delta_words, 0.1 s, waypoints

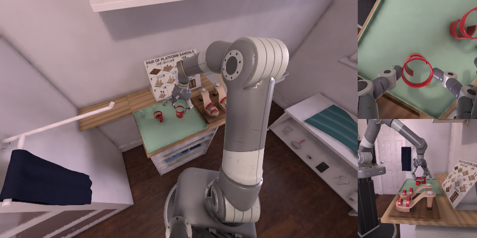R 7 645 536, -10 99 -11, -85 -3 52, 51, tips 0 -39 175, 30 106 170, 0 36 178, -30 107 170. Camera 756, 0 82 57, 100 0 0

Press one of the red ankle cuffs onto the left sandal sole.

R down 1 tipaway 0 close 14t500518496i500492504m500474492r500496502
